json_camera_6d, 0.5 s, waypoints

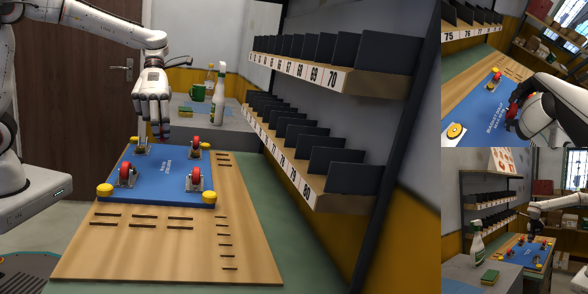R -182 -52 983, 1 95 32, 8 31 -95, 39, tips 21 35 176, 35 96 178, 8 95 177, -14 61 79, -31 59 72. Base. Camera 423, 12 -94 -31
{"arm": {"position": [-0.182, -0.052, 0.983], "rotation": [0.997, -0.033, 0.069, 0.076, 0.313, -0.947], "gripper": 0.039, "thumb": [0.021, 0.035, 0.176], "index": [0.035, 0.096, 0.178], "middle": [0.008, 0.095, 0.177], "ring": [-0.014, 0.061, 0.079], "little": [-0.031, 0.059, 0.072]}, "base": [0.000, 0.000, 0.000]}

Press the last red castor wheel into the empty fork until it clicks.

{"arm": {"position": [-0.261, -0.072, 1.096], "rotation": [0.997, -0.020, 0.073, 0.076, 0.326, -0.942], "gripper": 0.025, "thumb": [0.025, 0.077, 0.161], "index": [0.031, 0.073, 0.171], "middle": [0.008, 0.076, 0.170], "ring": [-0.014, 0.062, 0.079], "little": [-0.030, 0.059, 0.073]}, "base": [0.000, 0.000, 0.000]}
